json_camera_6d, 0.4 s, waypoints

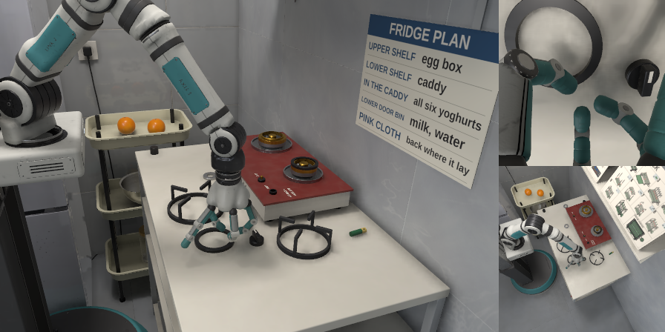R -51 168 1022, -1 91 42, 79 27 -55, 26, tips 0 -21 132, 112 -37 130, 12 17 133, -12 17 133, -113 -37 129. Base. Camera 626, 2 -91 -42
{"arm": {"position": [-0.051, 0.168, 1.022], "rotation": [0.616, -0.325, 0.718, 0.788, 0.271, -0.553], "gripper": 0.026, "thumb": [0.000, -0.021, 0.132], "index": [0.112, -0.037, 0.130], "middle": [0.012, 0.017, 0.133], "ring": [-0.012, 0.017, 0.133], "little": [-0.113, -0.037, 0.129]}, "base": [0.000, 0.000, 0.000]}

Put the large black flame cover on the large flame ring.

{"arm": {"position": [-0.052, 0.204, 1.033], "rotation": [0.616, -0.324, 0.718, 0.788, 0.273, -0.552], "gripper": 0.026, "thumb": [0.000, -0.021, 0.132], "index": [0.112, -0.037, 0.129], "middle": [0.013, 0.018, 0.132], "ring": [-0.012, 0.017, 0.132], "little": [-0.112, -0.036, 0.129]}, "base": [0.000, 0.000, 0.000]}
